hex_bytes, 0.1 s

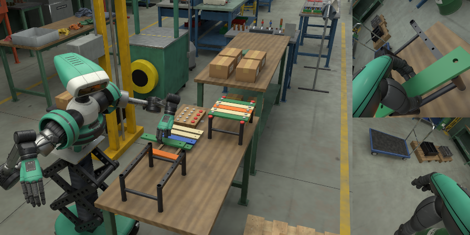R -532 873 1012, 0 100 0, 36 0 -93, 96, tips 15 -12 123, 21 106 124, 4 106 125, -13 107 122, -28 104 102. L -86 975 1541, 0 100 1, 41 -1 91, 38, tips 15 -20 124, 24 -73 125, 7 -73 125, -10 -43 56, -22 -41 51. Base. Camera 1179, -1 48 88, 100 2 0

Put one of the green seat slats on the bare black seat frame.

8008008008008008000008008008008008008008008008008008008008008008007CE75A809800800800C1D800800800800800800800800800800800800800800800800800800
